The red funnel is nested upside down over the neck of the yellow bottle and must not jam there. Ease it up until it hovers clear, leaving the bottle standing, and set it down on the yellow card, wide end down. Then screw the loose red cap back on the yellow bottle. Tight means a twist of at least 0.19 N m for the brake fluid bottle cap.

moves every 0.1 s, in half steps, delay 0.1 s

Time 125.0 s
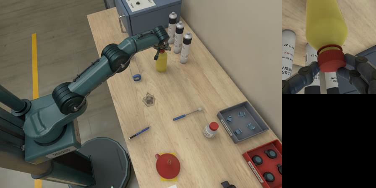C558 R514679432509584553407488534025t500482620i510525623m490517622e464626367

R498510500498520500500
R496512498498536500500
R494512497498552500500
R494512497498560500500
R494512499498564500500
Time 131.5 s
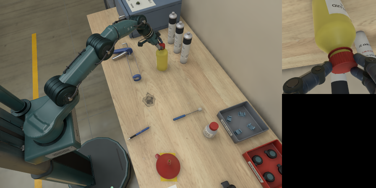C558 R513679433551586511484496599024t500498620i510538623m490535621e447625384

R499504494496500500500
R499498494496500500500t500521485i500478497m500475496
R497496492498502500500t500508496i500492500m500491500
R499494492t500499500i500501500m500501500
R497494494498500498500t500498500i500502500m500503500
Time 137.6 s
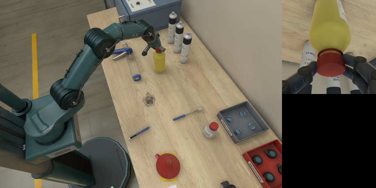C558 R508677427531588535425500567028t500480621i510523622m490523623e450607370

R484498478
hold
R496496496
hold
hold
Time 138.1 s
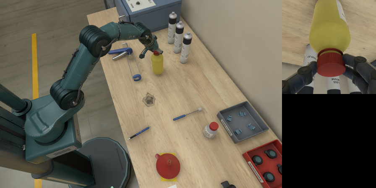C558 R506678425531588535425500567028t500480621i510523622m490523623e449605369

R498502496498500502500
R498510496496500504500
R498512496
R500508496
R500508498
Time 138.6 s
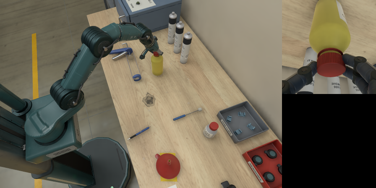C558 R507680425530590533425500567028t500480621i510523622m490523623e450607370

R498512498
R498512498500508502500
R498512498500518502500
R496512498500536502500
R494512497498550502500
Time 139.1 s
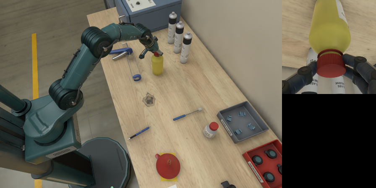C558 R507681426534589530436499577028t500480621i510523622m490523623e449608372

R494512497498558502500
R494514497498562500500e472532543
R494514497498564500500
R494512497498564502500
R496514498498562502500
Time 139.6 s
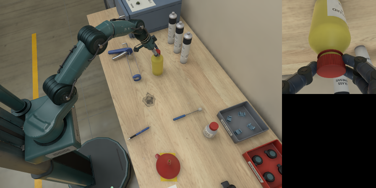C558 R506681426544590507486499599028t500480621i510523622m490523623e443615381

R498514498498556500500
R496512496500542500500t500531483i500471489m500471488
R496512496500528500500
R496512496498516502500
R497512494498506502500
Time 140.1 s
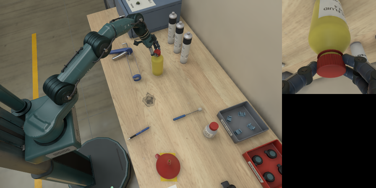C558 R506681426544589492520499598028t500480621i510523622m490523623e444626386

hold
hold
R494506495
R494500495
R494498497
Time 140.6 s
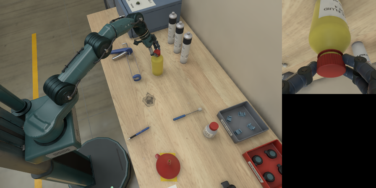C558 R506681426544590492520499598028t500480621i510523622m490523623e444625386

Rt500525489i500477493m500477492
R494498495t500509497i500492498m500492498
Rt500499500i500501500m500501500
R496498496t500498500i500502500m500502500
Rt500497500i500503500m500503500
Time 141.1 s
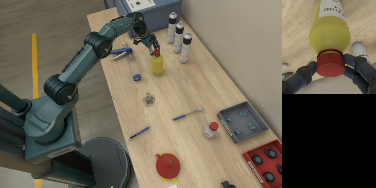C558 R506680426543590491520499598031t500478621i510524623m490524623e444625386

Rt500497500i500504500m500504500
Rt500492500i500507500m500507500
Rt500493501i500504500m500507500
Rt500494501m500503500
hold
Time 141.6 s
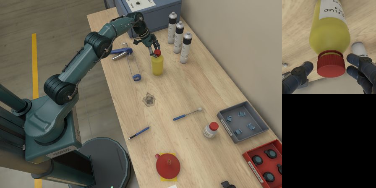C558 R506680426543590491520500598046t500470622i510530623m490532623e444625386

R499498494500498500500m500499500
R499498494500488500500
R499498494500476502500
R501496492500456504500
R503496492500436504500
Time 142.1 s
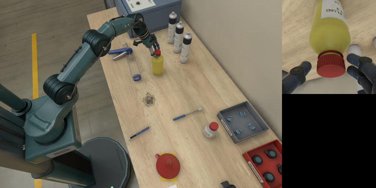C558 R506680426543590499501500600047t500469622i510530623m490531623e443619383

R503498490499426506500
R503498492499424506500
R503496494497422506500
R503496494495420506500
R502498496495420506500
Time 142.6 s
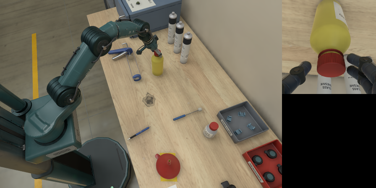C558 R507680425529593524435501576047t500469622i510530623m490531623e450611373

R502498496496420504500
R502496496496422504500
R500496498496428504500
R500498498498446502500
R498498496498466500500t500504500i500496500m500496500
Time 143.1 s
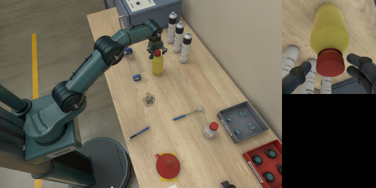C558 R508680425508594532403500525047t500469622i510530623m490531623e458618370

R496498496500484500500t500505500i500495500m500495500
Rt500505500m500495500
Rt500505500i500495500m500495500
R498498496500500500500t500505500i500495500m500495500
Rt500505500m500495500
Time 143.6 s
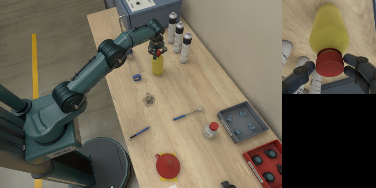C558 R507680426504595532401500514034t500475622i510524623m490525623e461623369

Rt500505500i500496500m500498500
Rt500507498i500495499m500495499
Rt500521492i500485495m500484495
Rt500532483i500475490m500474490
R496500496t500534481i500473489m500471488
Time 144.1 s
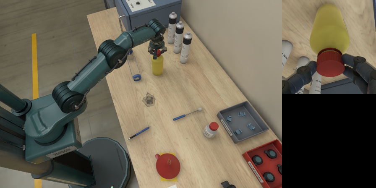C558 R508680426504595532401500514029t500479622i510522622m490523623e461623370

R496504496t500534481i500472489m500471488
R496508498
R496512498t500533482
R498514498
R498514498500508500500
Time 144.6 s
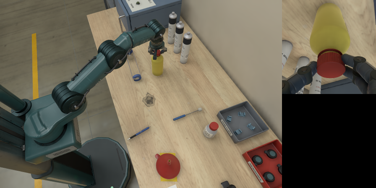C558 R508680426505594533401500514028t500480621i510522622m490523623e461624370

R496514500500520500500
R496514500498538502500
R496514498498554502500e472476517
R496514500500562500500
R496514500500566500500
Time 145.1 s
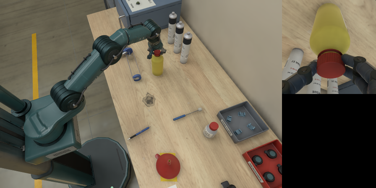C558 R507680425515594530410500544028t500480621i510522622m490522623e457618371

R498514500500566502500
R498514500498566502500
R498514500498568500500
R498514500500568500500
R500514500500564500500
